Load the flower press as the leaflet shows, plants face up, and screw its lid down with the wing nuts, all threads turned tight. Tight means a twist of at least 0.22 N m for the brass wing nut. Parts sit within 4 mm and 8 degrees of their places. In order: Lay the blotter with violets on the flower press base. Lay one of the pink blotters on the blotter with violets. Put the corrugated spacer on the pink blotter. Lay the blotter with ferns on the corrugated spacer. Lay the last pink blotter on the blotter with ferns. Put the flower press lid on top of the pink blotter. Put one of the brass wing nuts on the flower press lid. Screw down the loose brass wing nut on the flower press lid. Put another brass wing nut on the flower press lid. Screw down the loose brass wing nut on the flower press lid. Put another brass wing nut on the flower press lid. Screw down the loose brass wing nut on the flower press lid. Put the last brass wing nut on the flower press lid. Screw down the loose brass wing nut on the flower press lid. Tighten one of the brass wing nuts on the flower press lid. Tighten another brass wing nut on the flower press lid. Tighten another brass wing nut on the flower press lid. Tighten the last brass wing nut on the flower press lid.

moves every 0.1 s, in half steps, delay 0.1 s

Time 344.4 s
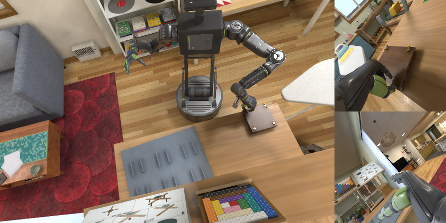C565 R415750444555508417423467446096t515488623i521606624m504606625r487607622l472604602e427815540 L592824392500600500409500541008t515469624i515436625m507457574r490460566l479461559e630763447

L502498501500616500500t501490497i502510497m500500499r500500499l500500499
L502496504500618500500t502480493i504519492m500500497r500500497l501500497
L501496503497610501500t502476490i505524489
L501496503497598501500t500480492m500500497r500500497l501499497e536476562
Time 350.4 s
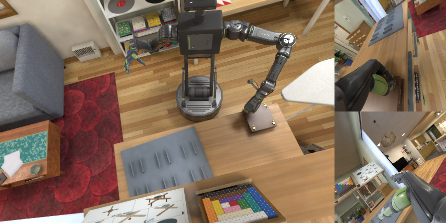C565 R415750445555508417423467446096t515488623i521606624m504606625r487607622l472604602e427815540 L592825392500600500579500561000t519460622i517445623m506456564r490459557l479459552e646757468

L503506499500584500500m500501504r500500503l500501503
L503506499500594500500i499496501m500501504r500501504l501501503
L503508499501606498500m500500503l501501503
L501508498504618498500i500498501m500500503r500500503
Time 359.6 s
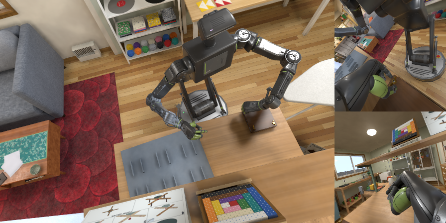C565 R520773339591541498522448417000t521544580i517547624m506544574r490540567l478538560e433807410 L592825392500600500596500471012t515472625i516435626m506456574r490460566l479460559e650764445

R584536502483472518500 L501500503500578500500t500497500i500502500m499500500r499500500e461496439
R587536506481472517500 L500498500500600500500m499500500
R589536510482472515500 L500498500501606498500m500500501
R587536513482474515500 L499498502501604498500e443490435
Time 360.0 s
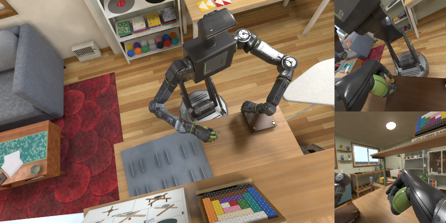C565 R537781339585552509542443430000t521544580i517547624m506544574r490540567l478538560e438807400 L592825391500600500565500424007t516469625i516438626m506456574r490460566l479460559e644764435

R587536518480472514500 L500496504501594498500t498503500i499497500r501500500
R586536519479472513500 L501490503498520499500i499497499
R581534519477472512500 L501484503498434499500t498503499m500500499e532500532
R577532519478472510500 L504476505500390500500e556498560
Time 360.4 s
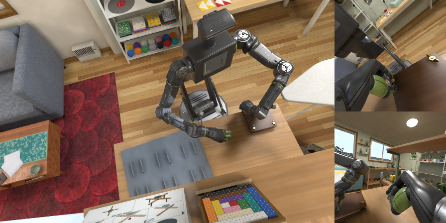C565 R555790343576562518561439449000t521544580i517547624m506544574r490540567l478538560e450809390 L591824391500600499535499406012t515472625i515435625m506456575r490460566l479460559e636762426

R573530521478472510500 L502472504499380502500e563494575
R564528521477474508500 L501480503499378502500t500499500e563494587
R558528519475474507500 L498490503499378502500e557496593
R562534524478474506500 L498496503499382502500e550490593
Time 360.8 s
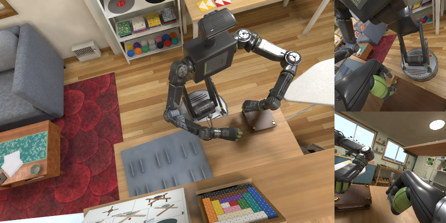C565 R570797347568570521573437474000t521544580i517547624m506544574r490540567l478538560e464809384 L592820392501600500594499467012t515472624i515434625m506456574r490460566l479460559e649761442

R568538530482478503500 L499496502498384503500e541474586
R558538531485480503500 L499496502498398503500
R540532530485484503500 L496494502498418503500
R531528527486486501500 L496496502499428502500
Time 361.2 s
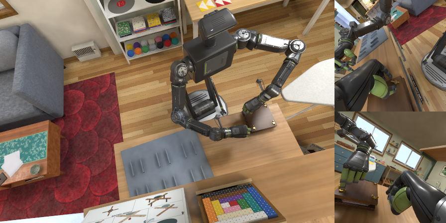C565 R584807354561576522578438497000t521544580i517547624m506544574r490540567l478538560e478810382 L592820392501600500587499549012t515472624i515434625m506456574r490460566l479460559e658756461

R526526527487486499500 L496496502500432500500e504476516
R519522527487484499500 L496498502499434502500
R515520527488486500500 L495498501499436502500
R512520528488486500500 L497498501500434500500
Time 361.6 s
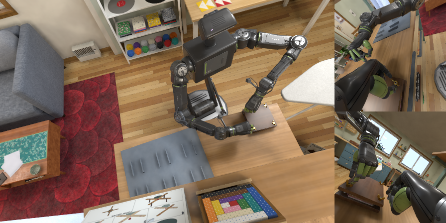C565 R588812359559578521578438512000t521544580i517547624m506544574r490540567l478538560e482811383 L592820392500600500554500584012t515472624i515434625m506456574r490460566l479460559e659754464

R512520528488486500500 L498498499500426500500e496526484
R512522523488486500500 L498498499500414500500
R514524520488488500500 L497498501500404500500
R518526517494492499500 L498498499500392500500e460536413
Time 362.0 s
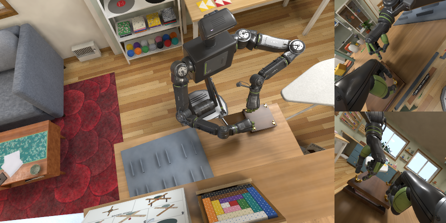C565 R591817364557580520576440524000t521544580i517547624m506544574r490540567l478538560e484812383 L592820392500600501504499600012t515472624i515434625m506456574r490460566l479460559e658759460

R521532516 L498498499498394499500
R520532514 L498496499498434499500
R516528509 L497498501501476498500
R509522508
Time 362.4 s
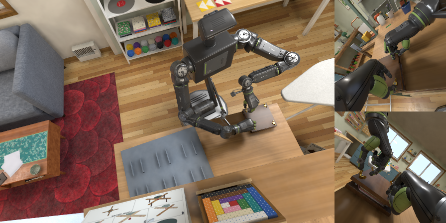C565 R596824366557580521575440526000t521544580i517547624m506544574r490540567l478538560e488814385 L592820391500600499448500585012t515472624i515434625m506456574r490460566l479460559e650766445

R504516505
R499516502
R496516500
hold
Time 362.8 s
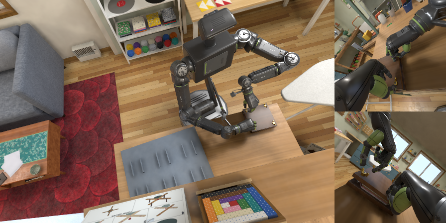C565 R597827367557580520575439526000t521544580i517548625m506544574r490540567l478538560e490815387 L592820392500600500447500585012t515472624i515434625m506456574r490460566l479460559e649766444

R500514500499500502500
hold
R499512502
Ri500498499
hold
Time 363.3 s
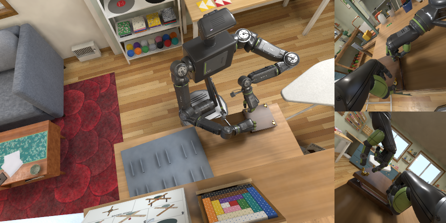C565 R596827367557579520575439527000t521544580i517549625m506544574r490540567l478538560e490815387 L592820392500600500447500585012t515472624i515434625m506456574r490460566l479460559e649766444

L501498503500498500500t500501500
L502498504500490500500
L504502505500484500500
L502514504500488500500e496508495
L501524503e498508499
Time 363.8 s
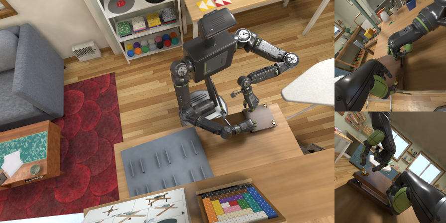C565 R597827367557579520575439527000t521544580i517548625m506544574r490540567l478538560e490815387 L592820392500600500442500581012t515472624i515434625m506456574r490460566l479460559e649767443

L499524502
L499518502t500499500i500501500
Lt501491498i501508498m500500499r500500499
L500498500500510500500t500497500i500503500m500501500r499500500
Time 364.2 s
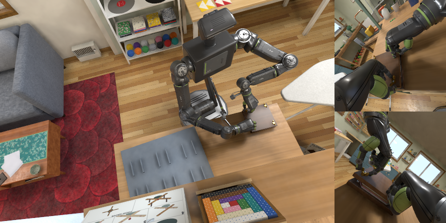C565 R597827367557579520575439527000t521544580i517548625m506544574r490540567l478538560e490815387 L592825393500600500440500580012t515472624i515434625m506456574r490460566l479460559e648769443

L500496500500550500500t501488497i502511497m500500499r500500499l500500499
L499498502500588500500t503478492i504521492m500500497r500500497l500500497e548458576
L501498503500606500500t504470487i506529486m500500497
L500498504500608500500t501480492i503520491m500500497r500500497
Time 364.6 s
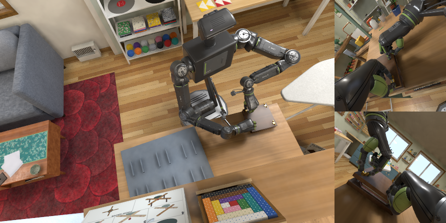C565 R597827367557579520575439527000t521544580i517548625m506544574r490540567l478538560e490815387 L593825392501600501479500598000t517463622i517442624m506456572r490460564l479460557e655762455

L500500504500596500500t500491497i501511496m500500497r500500497l501499498e523448552
L500502504499582502500t499496499i501506498m500500497l501499498
L500502504499576502500t498501500i500502499m500500497r500500497l500499498
L500502504500566500500t498505501i500499500m500500497r500500497l500500498
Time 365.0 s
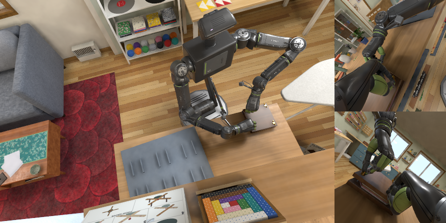C565 R597827367557579520575439527000t521544580i517548625m506544574r490540567l478538560e490815387 L593825392500600500546500589000t517458621i516445623m506456568r490460561l479460555e658752462

Ri500500499 L499502502500558500500t498507502i499497501m500500497l500500498
L499502502501556498500t498508502i499496501m500499498r499499499e492468477
Ri500501500 L502502501501558498500t498506502m500500501r499498500l500500501
L502504501501564498500t498505502i499496502m500500503r500499502l500500502
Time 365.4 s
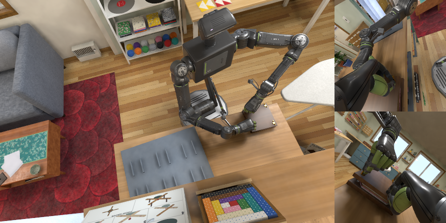C565 R597827367557579520575439527000t521544580i517548625m506544574r490540567l478538560e490815387 L593825392501600499576500565000t517462622i516444623m507456565r490460558l479459553e657746459

Ri500502500 L499504502502570501500t499500500i500499501r500499503
L498504503503578499500t499498500i500500501r500500502e484532456
Ri499502500 L498506503503592499500t499499500i500499501
Ri499503500 L498506503501604498500e464522426
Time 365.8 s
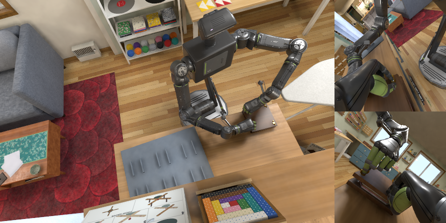C565 R597827367557579520575439527000t521544580i517549625m506544574r490540567l478538560e490815387 L593824392500600499598500520001t517465624i516442624m507456568r490459561l478459555e656752454

L497506505501610498500t498501500i499498501m500500501r500500501l501501501
R499512502 L499506506504612498500t498502500i499497501m500500502l501501502e445512415
L499506506504612498500t499500500i500498501r500500502
Ri499502500 L500506507502612497500m500500502l500500502e437498425
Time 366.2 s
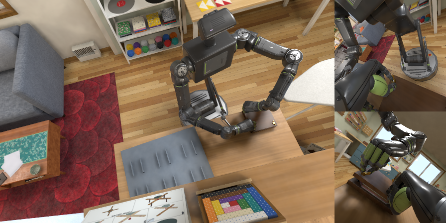C565 R596827367557579520575439527000t521544580i517550625m506544574r490540567l478538560e490814387 L592824392500600499577500437003t516467624i516443624m507456569r490459562l479460556e644755433

L502506508501612498500t499499500m500500502r500500502
L505504507501584498500i499496501
Ri499502500 L505498507501498498500t498501500i499495501m500500502r500501501l500500501e502496501
L506488506501420498500t498503500i499492501r500500502l500500501e540494539
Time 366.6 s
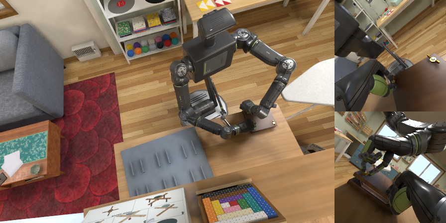C565 R596827367558579520575439527000t521544580i517551625m506544574r490540567l478538560e490814387 L592824392499600499525499403003t517467624i516444624m507456571r490459564l479460557e636755425

L506478506502386501500t498504500i499492501m499500502r500500502l500500501e560494564
L503472502501378503500r500500502l500500501e564490578
L501482503499378502500t500502500m500500501e562490589
L499492502499380502500e557490593
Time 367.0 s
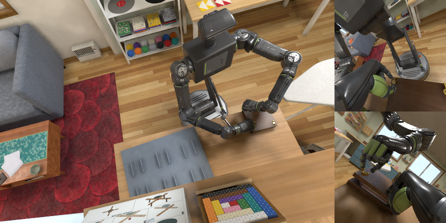C565 R597827367557579520575439527000t521544580i517550625m506544574r490540567l478538560e490815387 L593821392501600500582499443010t515471624i515436625m506456574r490459566l478460559e647753437

L499498502501384503500i500499500l501501501e544482588
L497496501501392503500
Ri499503500 L497496501498414503500e518464549
Ri499503500 L497496501499436502500
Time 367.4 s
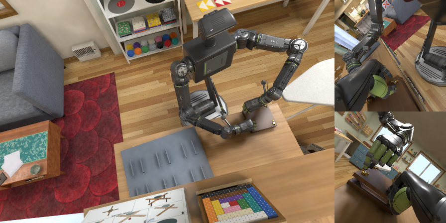C565 R596827367557579520575439527000t521544580i517550625m506544574r490540567l478538560e490815387 L593820393501600500595499531011t515472624i515435625m507456574r490460566l479461560e657747457

Ri499503500 L497498501499446502500e501456514
L497498501500448500500
Ri499504500 L496496502500450500500e499480509
L496498502502450501500e509518517
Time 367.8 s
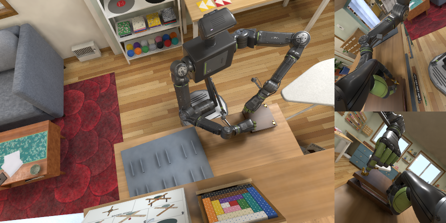C565 R597827367557579520575439527000t521544580i517550625m506544574r490540567l478538560e490815387 L593820392501600500578499563011t515472624i515435625m507456574r490460566l479461560e656739459

L498500503501448503500e511552520
L502498501499446502500e511560520
L503500499500444500500e507566511
Re502502501 L501500498501428498500e499576495
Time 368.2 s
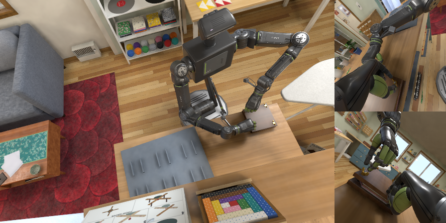C565 R596827367557579520575439527000t521544580i517550625m506544574r490540567l478538560e490815387 L592820393500600500544500590011t515472624i515435625m507456574r490460566l479461560e659751463

L500500500501408498500
L499496497498394499500
L498498499498386499500
L497498501498406499500e456530412
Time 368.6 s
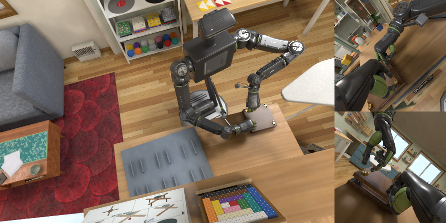C565 R597827367557579520575439527000t521544580i517550625m506544574r490540567l478538560e490815387 L593820393500600501487499599011t515472624i515435625m507456574r490460566l479461560e656761456

L498498499498454499500
hold
hold
hold
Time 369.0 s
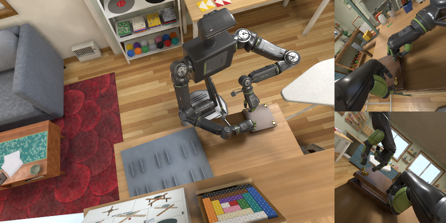C565 R596827367557579520575439527000t521544580i517551625m506544574r490540567l478538560e490815387 L592820392500600499447501585011t515472624i515435625m507456574r490460566l479461560e650765445

hold
L499512502t500501500i500499500
L498524503
L501526503
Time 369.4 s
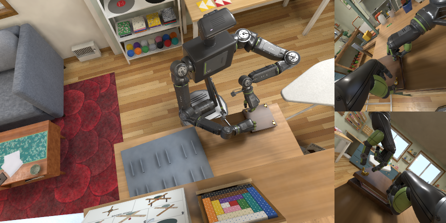C565 R596827367557579520575439527000t521544580i517551625m506544574r490540567l478538560e490815387 L592822392500600499448501585012t515472624i515435625m507456574r490460566l479461560e650766445

L501520503t500499500i500501500
Lt501491498i501508498m500500499r500500499l500500499
L500500500500506500500t500497500i500503500m500500501
L500498500502548501500t501489497i501509497m500500499
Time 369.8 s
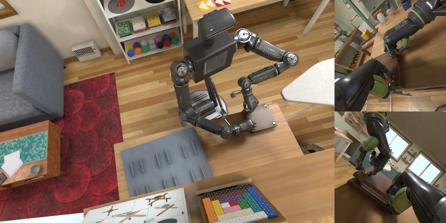C565 R596827367557579520575439527000t521544580i517551625m506544574r490540567l478538560e490815387 L593825393500600500448501585009t515470624i516436625m507456574r490460566l479461560e650768445

L499498502503594499500t502480493i503519493m500500497r500500497l500500498e546460580
Ri500502500 L500496504500608500500t503475490i504524490l501500497
L500496504499606502500t499485495i503517494m500500497r500500497e528446564
L498496503499592502500t497492497i502513495m500500497r500500497l501499497e516442537
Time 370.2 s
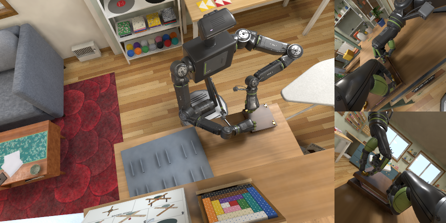C565 R596827367557579520575439527000t521544580i517551625m506544574r490540567l478538560e490815387 L593825393501600501499499600000t519462622i516440624m507456571r490460564l479461557e656762458

L496498502499572502500t495499500i501508498m500500497r500500497
Re501502503 L496498502499562502500t493502501i501505499m500500497r500500497l500500498e499454497
Ri499503500 L496496502499560502500t493501500i501506498m500500497r500499497l500499498
L496498502499558502500t494501500i501505499
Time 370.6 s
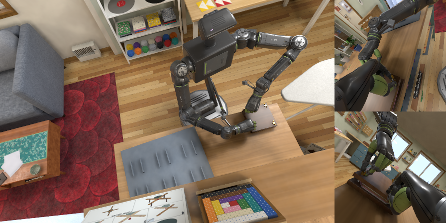C565 R597827367557579520575439527000t521544580i517550625m506544574r490540567l478538560e490815387 L593825392501600500554499584000t519463623i515439625m507456568r490460560l479460554e658751462

L497498501500556500500t496501500i500504499m500500499r499499500l500499500e497504489
L498498503500556500500t496503501i500502500m500500501r499499501l500500502e500536496
L498498503500558500500m500500503r500500502e499554495
L497498505500554500500t494504501i500501500m500501504r500500503l500501502e496552491
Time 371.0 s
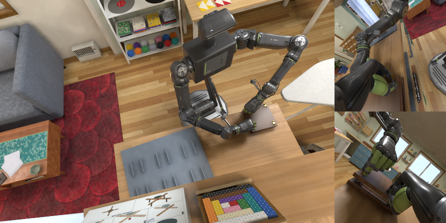C565 R596827367557579520575439527000t521544580i517550625m506544574r490540567l478538560e490815387 L593825392501600500583500556002t521463623i515438625m507456566r490459559l479459554e658750460

L497498505502532501500l500501502
L496498507502512501500m499500503r500500502l500501502
Lr500501502l501500502
hold
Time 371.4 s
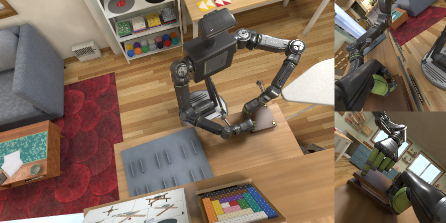C565 R597827367557579520575439527000t521544580i517550625m506544574r490540567l478538560e490815387 L593825392500600499594500534002t522464624i515437626m507457570r490459562l478461556e657757458

Ri499503500 L497500505500506500500i500501499m500500501
L495500504501520498500m500500501r500500501l500500501
L495500504503530499500t493504501
L495500504503522499500i500501500m500500501
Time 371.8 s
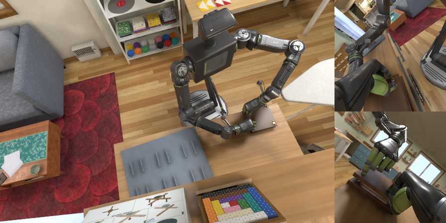C565 R597827367557579520575439527000t521544580i517550625m506544574r490540567l478538560e490815387 L593825392500600499596500529002t522464624i515437625m506456572r490460564l479460558e657757457

hold
hold
hold
L496498507502490501500t492504501
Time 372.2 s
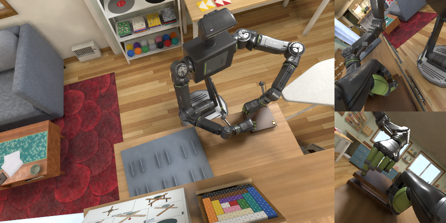C565 R597827367557579520575439527000t521544580i517550625m506544574r490540567l478538560e490815387 L593825392500600499598500521003t524465624i515438625m506457573r490460564l479461558e656758455

L496498507502474501500t492505501i500499500m500500501r500500501l500500501
L498496508500458500500t492506501i500498500
L497488505500446500500t493507500i500497500m500500501r500500501
L498458503499436502500t494505500i500497500m500500501r500500501e511460529
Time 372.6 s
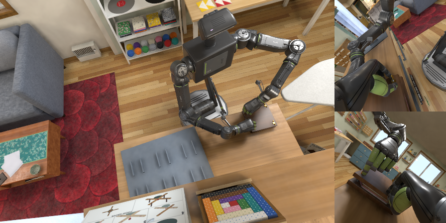C565 R597827367557579520575439527000t521544580i517550625m506544574r490540567l478538560e490815387 L593825392501600500590500543007t519469625i515436626m506457574r490460565l478461559e657757459

L500428500499432502500t496502500i500499500
L511414493499430502500t499500500
Ri499503500 L523414483502430501500
L541420473502430501500i500501500
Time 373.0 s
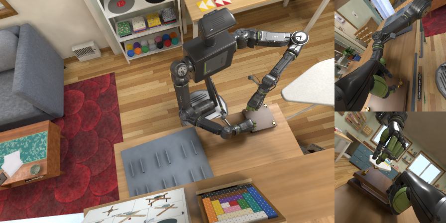C565 R596827367557579520575439527000t521544580i517551625m506544574r490540567l478538560e490815387 L595808391500600500552500585011t515472624i515435626m506457574r490460566l478461559e659746467

L552432465500430500500e496464502
L548456468500430500500
L538478474500430500500
L537492475500430500500
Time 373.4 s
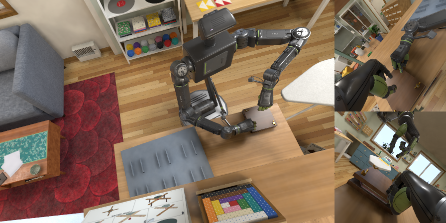C565 R597827367557579520575439527000t521544580i517551625m506544574r490540567l478538560e490815387 L605798385500600500509500600011t515472624i515436626m506457574r490460566l478461559e659741467

L537498475499430502500
L540504475500430500500
L543508474500430500500e481490450
L542516471500430500500
